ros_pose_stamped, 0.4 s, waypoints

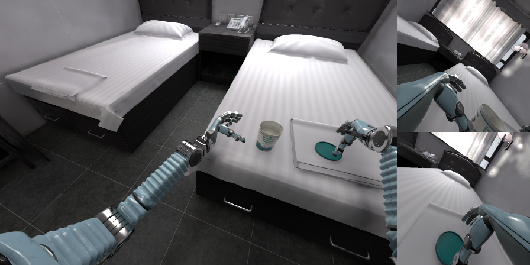R 838 -305 97, 7 13 -99, 96 -27 3, 108, tips 16 23 127, 25 155 127, 7 155 127, -12 156 122, -28 155 103. L 757 58 109, 31 -93 -21, -95 -31 0, 108, tips 16 -23 126, 25 -155 128, 6 -155 128, -11 -156 123, -27 -154 104. Camera 265 31 543, 65 27 -71, 38 -92 0
right_pose: {position: {x: 0.8378, y: -0.3047, z: 0.0966}, orientation: {x: -0.795, y: -0.602, z: -0.068, w: 0.031}}
right_gripper: {position: 0.1080}
right_thumb: {thumb_x: 0.0162, thumb_y: 0.0227, thumb_z: 0.1265}
right_index: {index_x: 0.0252, index_y: 0.1553, index_z: 0.1271}
right_middle: {middle_x: 0.0068, middle_y: 0.1553, middle_z: 0.1272}
right_ring: {ring_x: -0.0118, ring_y: 0.1555, ring_z: 0.1224}
right_little: {little_x: -0.0277, little_y: 0.1554, little_z: 0.1034}
left_pose: {position: {x: 0.7567, y: 0.0581, z: 0.1094}, orientation: {x: 0.629, y: -0.455, z: 0.511, w: 0.368}}
left_gripper: {position: 0.1080}
left_thumb: {thumb_x: 0.0159, thumb_y: -0.0230, thumb_z: 0.1263}
left_index: {index_x: 0.0250, index_y: -0.1549, index_z: 0.1277}
left_middle: {middle_x: 0.0064, middle_y: -0.1554, middle_z: 0.1276}
left_ring: {ring_x: -0.0115, ring_y: -0.1563, ring_z: 0.1229}
left_little: {little_x: -0.0274, little_y: -0.1541, little_z: 0.1044}

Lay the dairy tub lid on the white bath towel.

right_pose: {position: {x: 0.8264, y: -0.3093, z: 0.1333}, orientation: {x: -0.786, y: -0.600, z: -0.138, w: 0.060}}
right_thumb: {thumb_x: 0.0162, thumb_y: 0.0219, thumb_z: 0.1263}
right_index: {index_x: 0.0247, index_y: 0.1554, index_z: 0.1270}
right_middle: {middle_x: 0.0067, middle_y: 0.1550, middle_z: 0.1270}
right_ring: {ring_x: -0.0118, ring_y: 0.1556, ring_z: 0.1223}
right_little: {little_x: -0.0284, little_y: 0.1559, little_z: 0.1028}
left_pose: {position: {x: 0.7567, y: 0.0577, z: 0.1095}, orientation: {x: 0.630, y: -0.455, z: 0.511, w: 0.368}}
left_thumb: {thumb_x: 0.0159, thumb_y: -0.0224, thumb_z: 0.1269}
left_index: {index_x: 0.0249, index_y: -0.1556, index_z: 0.1275}
left_middle: {middle_x: 0.0064, middle_y: -0.1556, middle_z: 0.1275}
left_ring: {ring_x: -0.0114, ring_y: -0.1563, ring_z: 0.1229}
left_little: {little_x: -0.0276, little_y: -0.1558, little_z: 0.1037}
